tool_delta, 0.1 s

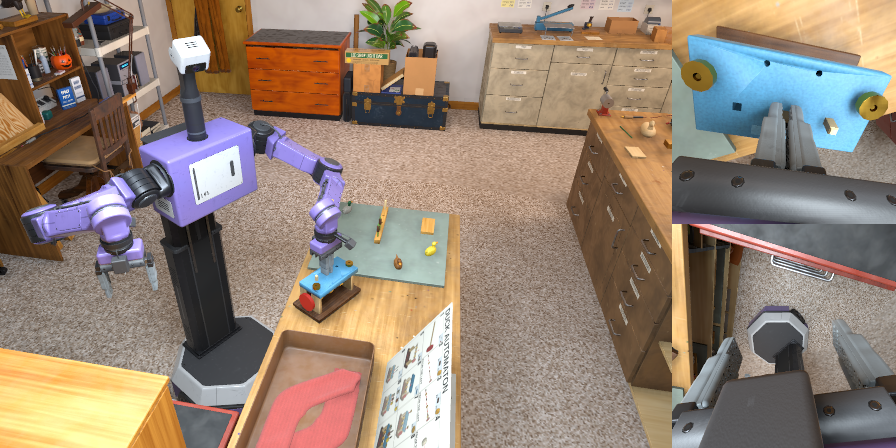R -499 797 917, 0 100 0, -97 0 -25, 94. L -38 997 1227, 0 100 0, -68 0 -74, 7. Base. Camera 1130, 0 56 83, 100 1 0

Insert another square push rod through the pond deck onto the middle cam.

R500500500 L500500500500500500493
